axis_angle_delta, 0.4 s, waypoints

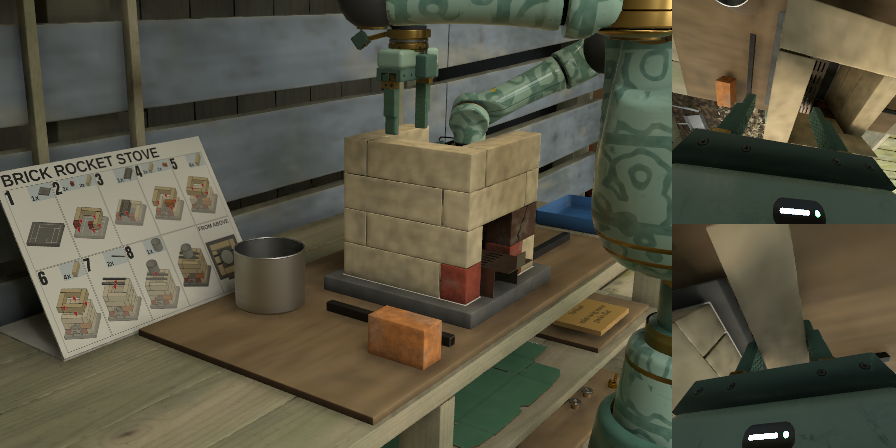R 509 -215 80, -1 0 -100, 1 -100 0, 49. L 447 108 319, -1 0 -100, 0 -100 0, 76. Base. Camera -296 1232 528, 60 -75 -27, -78 -62 0

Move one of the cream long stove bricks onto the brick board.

right position: 0.2 0.3 -1.0; rotation: 0.12 -0.98 0.16 0.4; gripper: 3.9
left position: 0.0 -0.2 -0.2; rotation: -0.83 -0.56 0.02 0.3
base: 0.0 0.0 0.0
